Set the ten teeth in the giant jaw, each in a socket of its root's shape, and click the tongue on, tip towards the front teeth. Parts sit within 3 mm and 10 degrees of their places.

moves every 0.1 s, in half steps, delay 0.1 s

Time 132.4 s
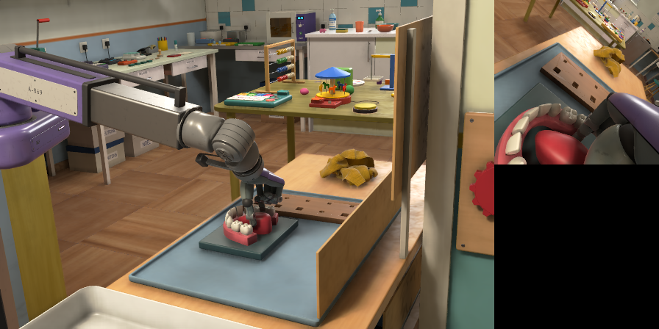C517 R500619541500600500549500587014t514520622i515568623m507532570r492528564l483531556e468564528

R499502502
R499502502
hold
R499502502
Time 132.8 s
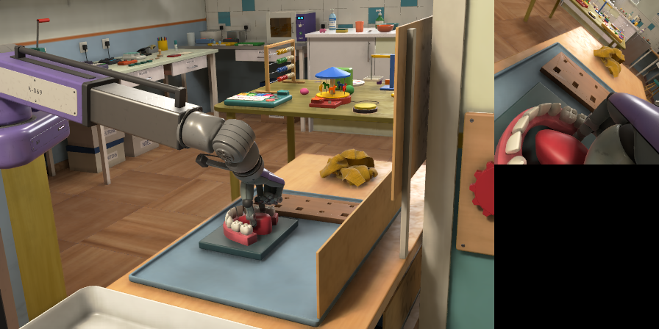C517 R500619541500600500549500587014t514520622i515568623m507532570r492528564l483531556e468564527

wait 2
R499506502
R499508502
R499514502
R499518502
R499522502
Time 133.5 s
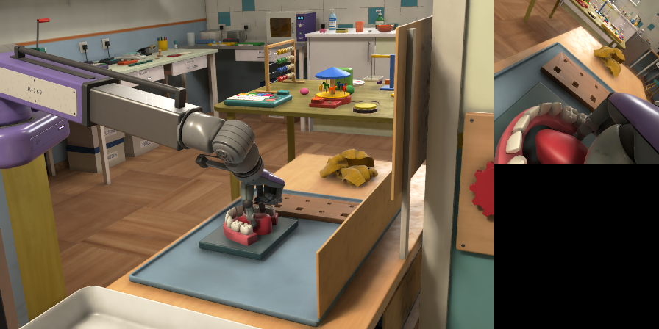C517 R500619541501600500549500587014t514520622i515568623m507532570r492528564l483531556e469565527

R499526502
hold
hold
R499516502
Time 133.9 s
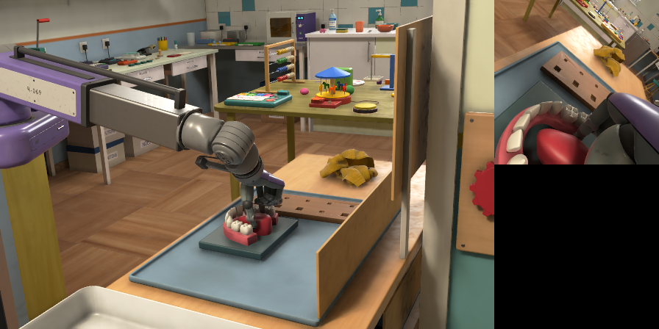C517 R500619541501600500549500587014t514520621i515568623m507532570r492528564l483531556e469565527

R499508502
R499502502
R497498503
R497496503500500500500
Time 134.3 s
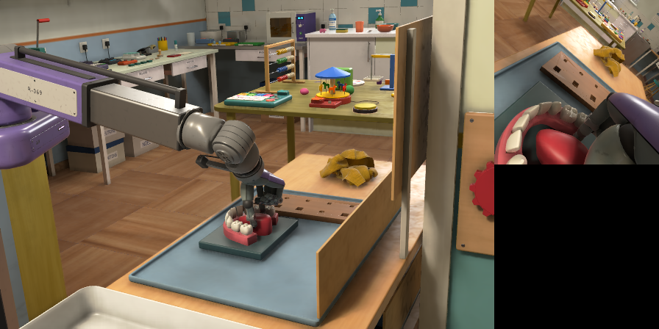C517 R500619541500600500549500587014t514520621i515568623m507532570r492528564l483531556e469565527

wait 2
R497500503t503522494i504478494r500500499
R497502503t500501500i500501500r500500499l500500499
Rt500499500r499500500l499500500
Rr499500500l500500501
